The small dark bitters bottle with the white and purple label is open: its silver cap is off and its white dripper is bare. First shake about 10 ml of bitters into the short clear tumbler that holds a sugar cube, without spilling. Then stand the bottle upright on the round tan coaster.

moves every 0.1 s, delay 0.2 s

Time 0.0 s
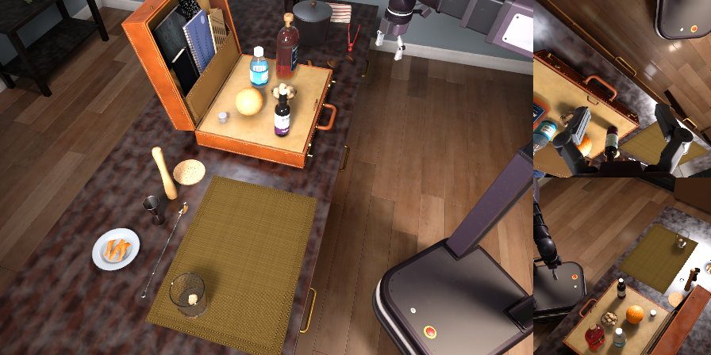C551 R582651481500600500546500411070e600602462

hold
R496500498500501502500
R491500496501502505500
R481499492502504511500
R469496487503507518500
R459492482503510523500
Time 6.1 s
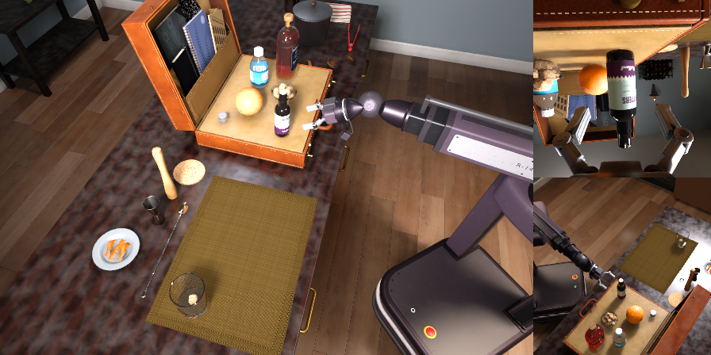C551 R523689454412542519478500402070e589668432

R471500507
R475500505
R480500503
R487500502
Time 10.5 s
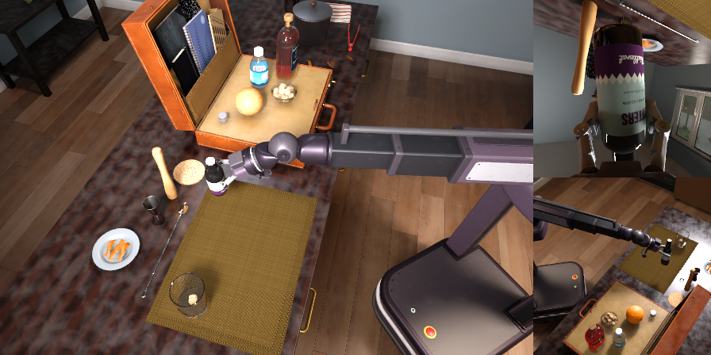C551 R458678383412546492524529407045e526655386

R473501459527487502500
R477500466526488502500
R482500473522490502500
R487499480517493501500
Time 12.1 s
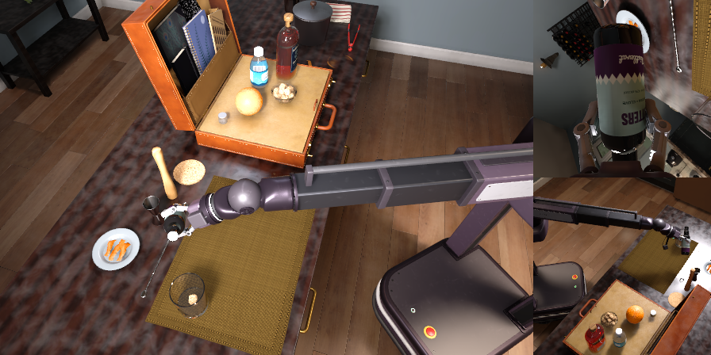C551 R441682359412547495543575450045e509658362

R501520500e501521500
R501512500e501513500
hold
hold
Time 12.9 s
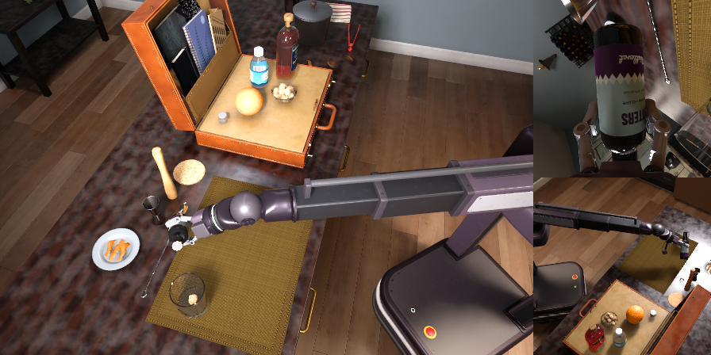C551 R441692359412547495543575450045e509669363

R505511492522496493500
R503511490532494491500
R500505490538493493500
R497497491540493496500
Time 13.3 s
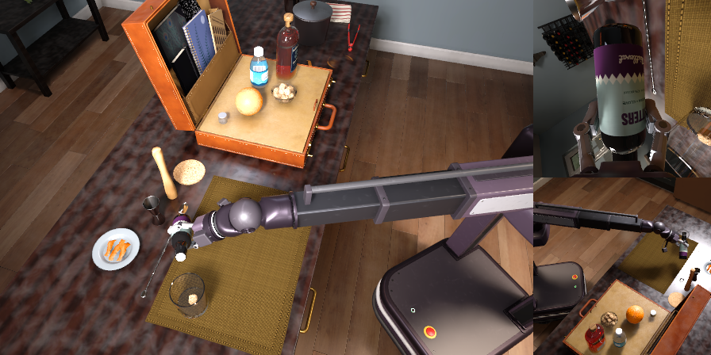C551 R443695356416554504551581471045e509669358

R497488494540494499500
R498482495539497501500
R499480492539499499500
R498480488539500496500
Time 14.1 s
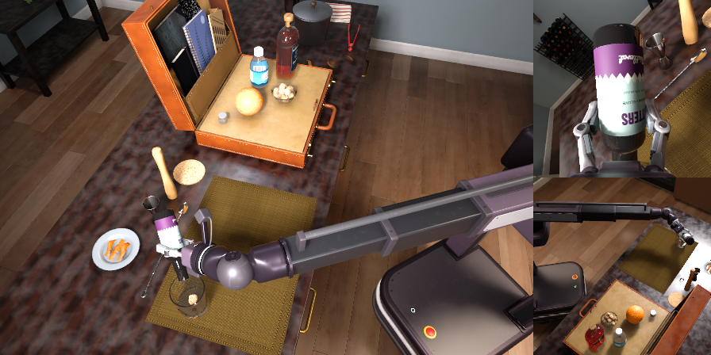C551 R440685347421534551561547563045e504669330

R498492496509499499500
R500490500505500503500
R502488502504500506500
R502489502503500505500
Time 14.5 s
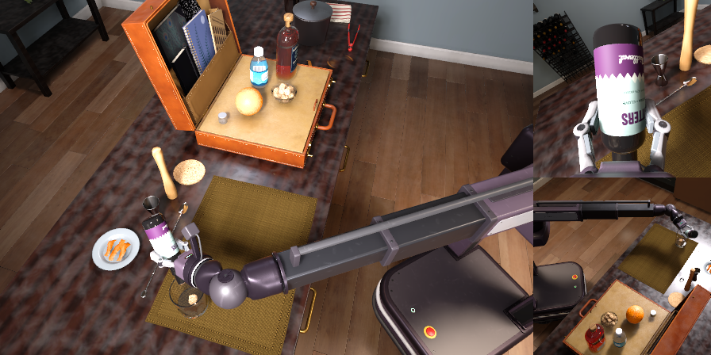C551 R439682343423526558563528572045e501669322

R500501500500500499500
R498512498496500494500
R498512498495500494500
hold
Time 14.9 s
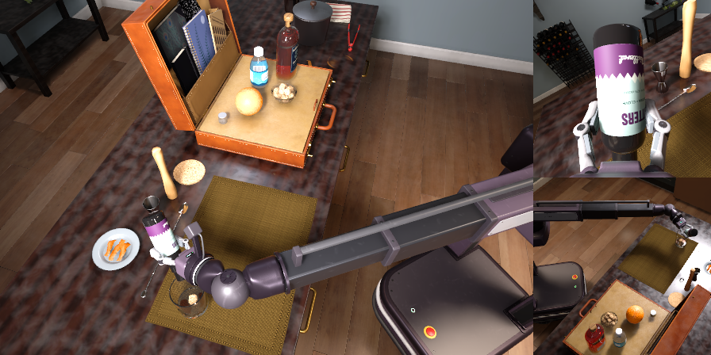C551 R439680344422524558563527573045e502669322

R501497501501500501500
R502491501503500504500
R502488501504500506500
R501489501503500505500
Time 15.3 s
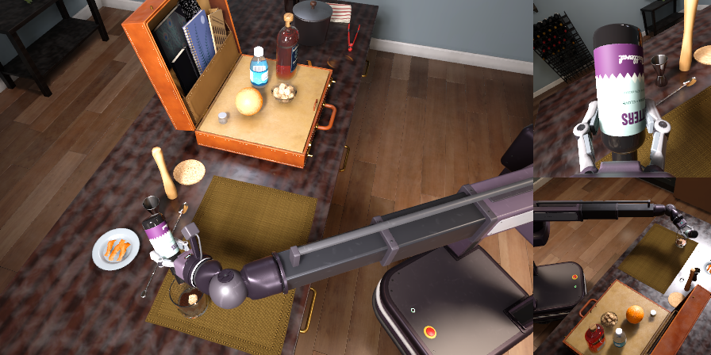C551 R439682344423526558564527572045e501669322

R500501500499500499500
R499512499496500494500
R499512498496500494500
R499506499497500497500
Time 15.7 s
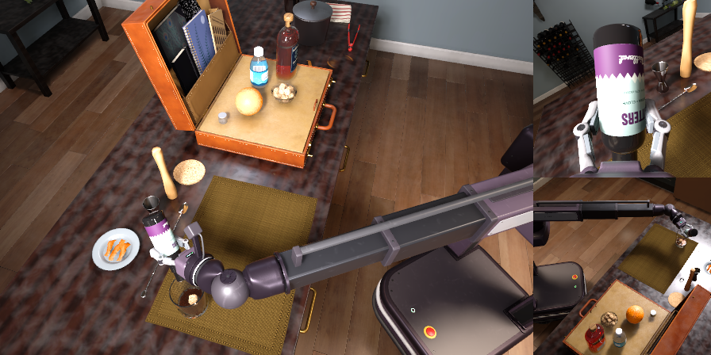C551 R439681344422524558563528573045e502669322

R500502500499500499500
hold
hold
hold
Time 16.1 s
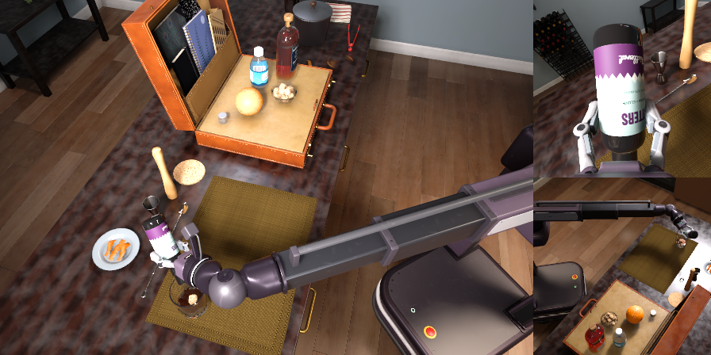C551 R439683343423529557564528572045e501669322

hold
R501495500502500502500
R501490501503500504500
R502488502504500506500
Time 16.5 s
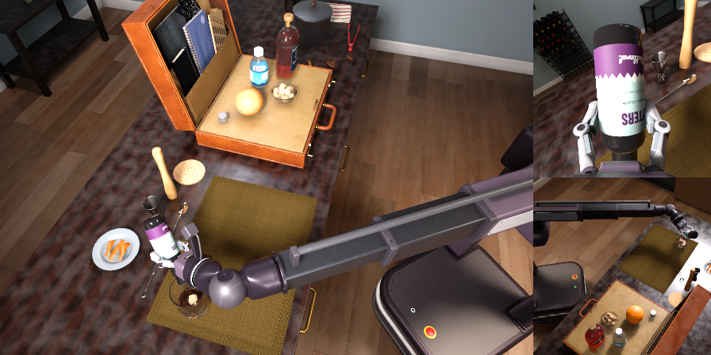C551 R439683343423529558564528572045e501669322

R501489502504500505500
R500501499500500499500
R499512498495500494500
R499512498495500494500
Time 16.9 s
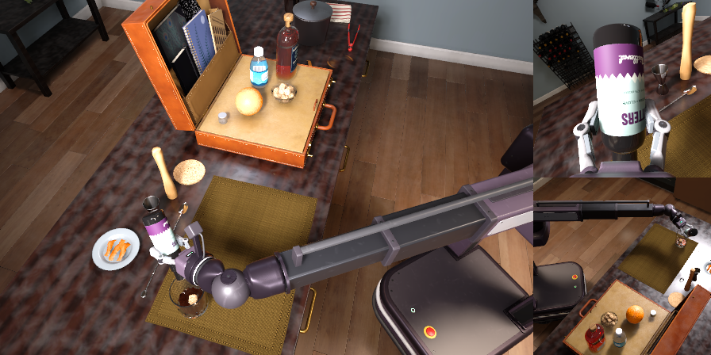C551 R439680344422522559563528573045e502669322

R500506499
hold
R500500500500500499500
hold
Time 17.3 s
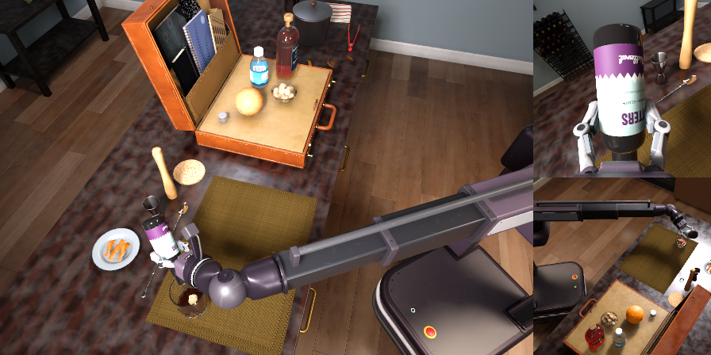C551 R439683343423529557564528572045e501669322

hold
hold
R501499501499500501500
R502501503494500503500
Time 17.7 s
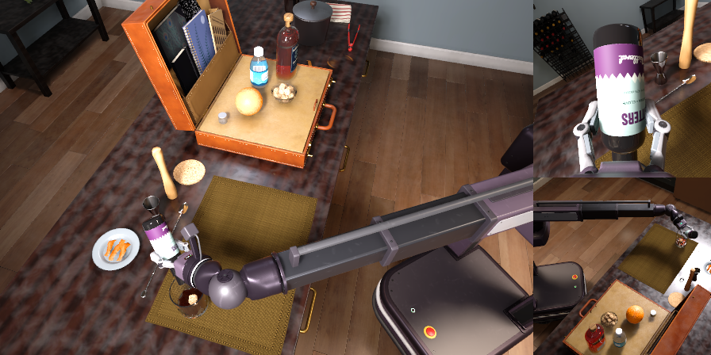C551 R439683343424529558564527572045e501669322

R503503507488500505500
R505507514479500508500
R505511518469500511500
R504515517463500509500
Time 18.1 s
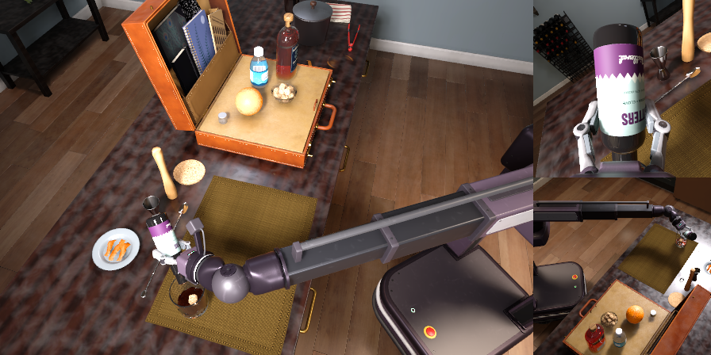C551 R440685347421533552561545565045e503669327

R503518515460500506500
R502519509460501502500
R502519506461503499500
R503514506461505500500
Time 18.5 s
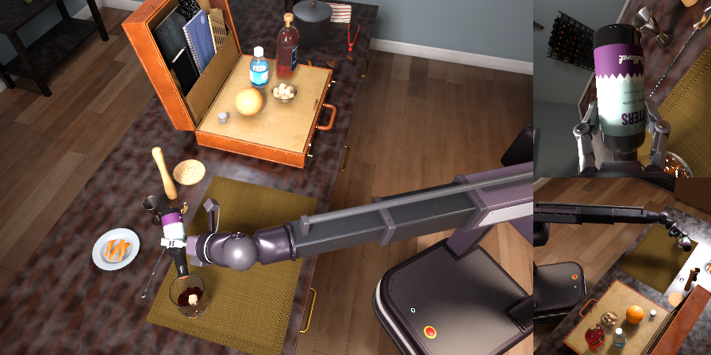C551 R441691353417546533555576533045e507669339

R503507507460506502500
R501497510461507506500
R497489512465507509500
R494487511475505509500
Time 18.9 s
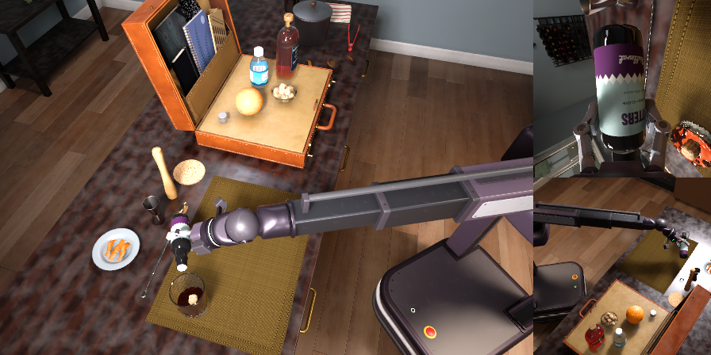C551 R442696355417556508554582480045e507669353

R494489507484502507500
R496494504492501504500
R499498501
hold
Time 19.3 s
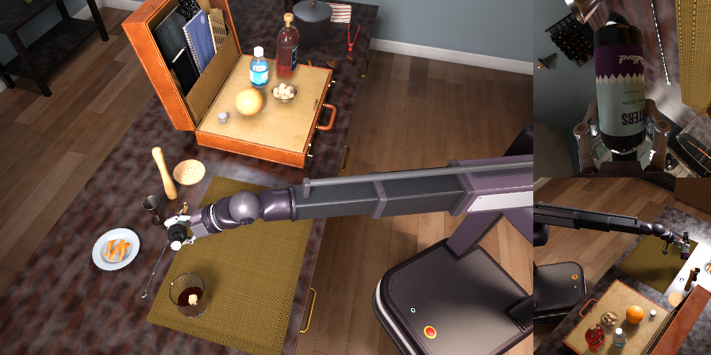C551 R440691359411546495542575449045e508669363

hold
hold
hold
hold
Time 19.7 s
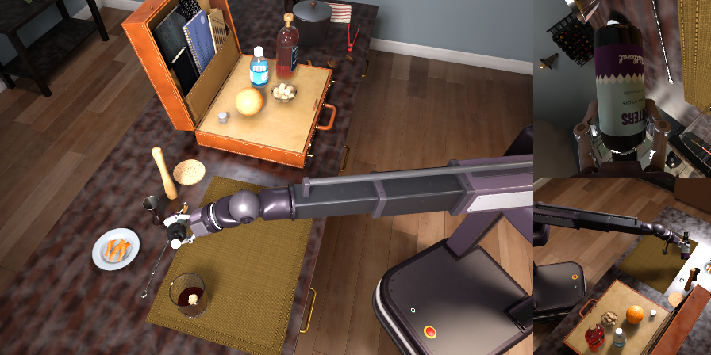C551 R440691359411546495542575449045e508669363

hold
hold
hold
hold
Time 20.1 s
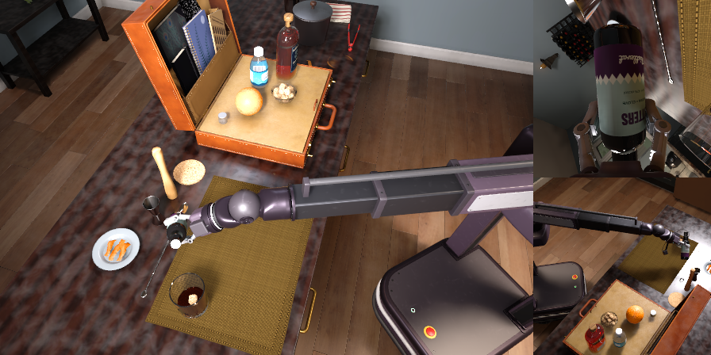C551 R440691359411546495542575449045e508669363

hold
hold
hold
R500500503497501500500
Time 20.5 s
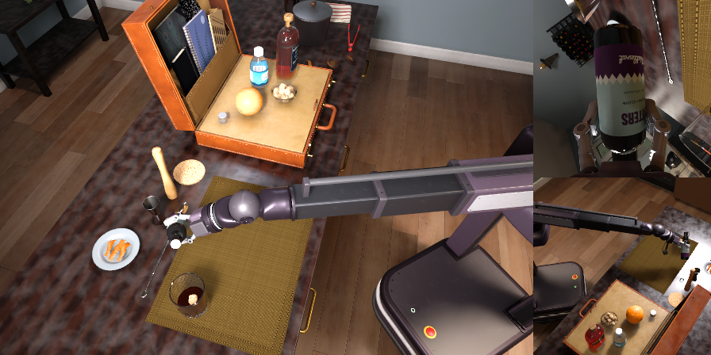C551 R440691359411546495542575449045e508669363

R501500507492504500500
R501500513485507499500
R502500520479510499500
R502499527473514499500
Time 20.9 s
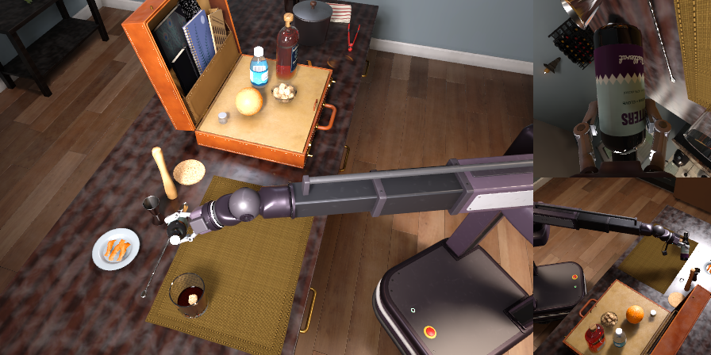C551 R440691361411546495540571442045e509669364

R502499533470516499500
R502499540471517499500
R502499546473518500500
R502498553477518501500
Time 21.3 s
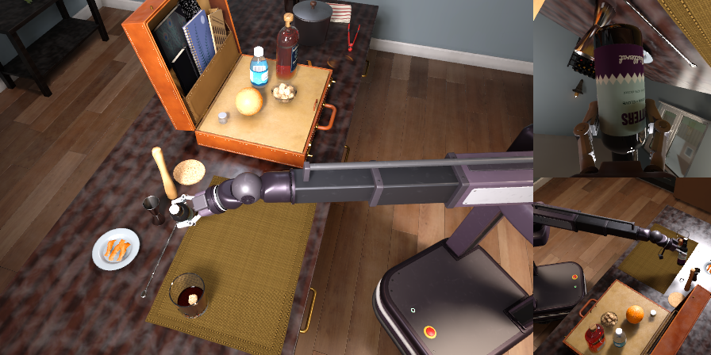C551 R441691374411546495525539412045e509669374

R502498559482518501500
R500498564487518501500
R496498565491517501500
R490498561495515501500
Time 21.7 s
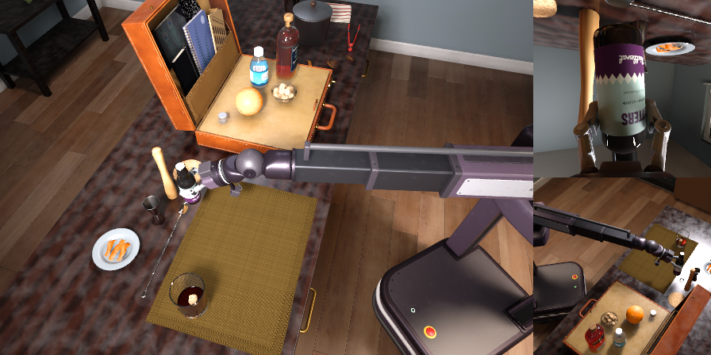C551 R442690398410544505499509400045e511669391

R485498555497513501500
R483498544499510501500
R483498533500507501500
R488498522500505501500
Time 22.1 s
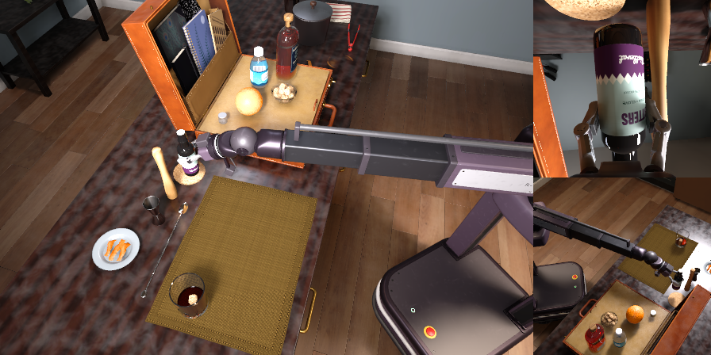C551 R437690423412543520478500402045e506669407

R493499513500503500500
R497499505
R499499501
hold
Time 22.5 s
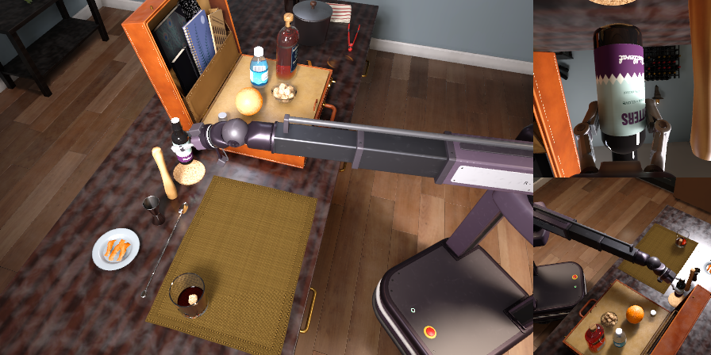C551 R433690432413542525472500404045e500669414

R500499500500500500500
hold
R500504499e500505499
R500513499e500513499
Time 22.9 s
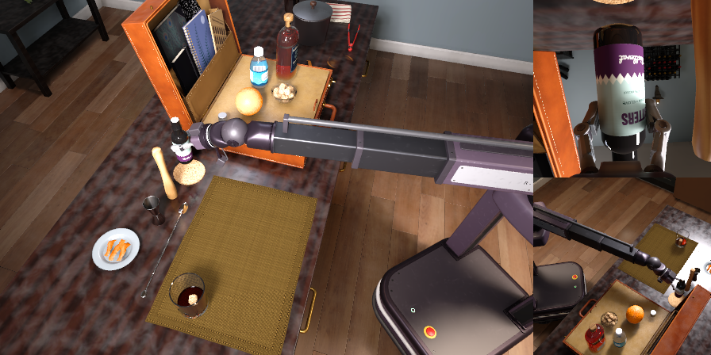C551 R433690432413542525472500404045e500669414

R500521500e500520500
R500526500e500523500
R501526500e500522500
R501522500e500522500
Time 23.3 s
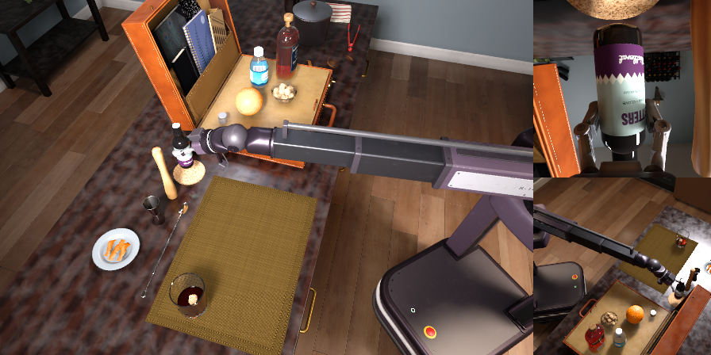C551 R432696432413543525472500404045e500674414

R500516500e501518500
R500507500
hold
hold
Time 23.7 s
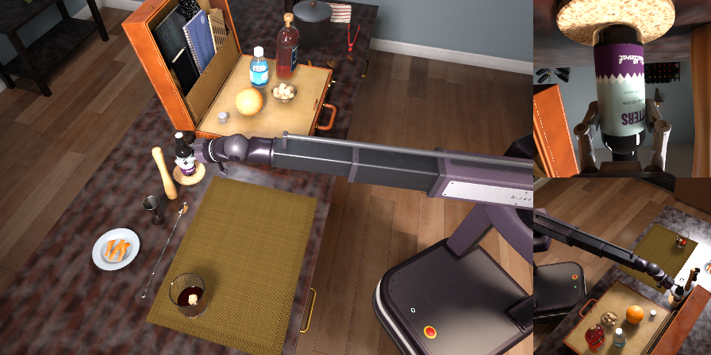C551 R433704432413542525472500404045e500684414

hold
R500501500500500500525
hold
hold
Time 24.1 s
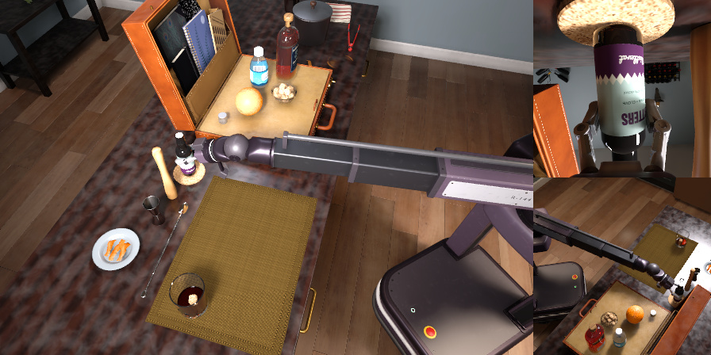C551 R433704432413542525472500404046e500683414

hold
hold
hold
hold
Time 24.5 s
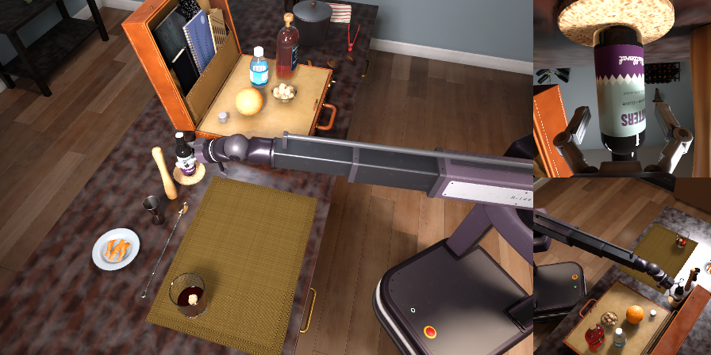C551 R433704432413542525472500404070e500684414

R503500499
R508500497
R519500494
R531500491
